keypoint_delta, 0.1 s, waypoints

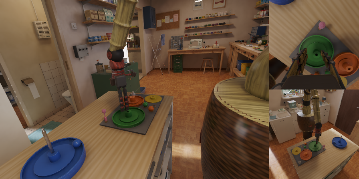R -100 347 647, 0 100 -1, -35 1 94, 54. Base. Camera 458, -4 37 93, 100 10 0

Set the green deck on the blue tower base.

R520511515503500497500499506 B500500500
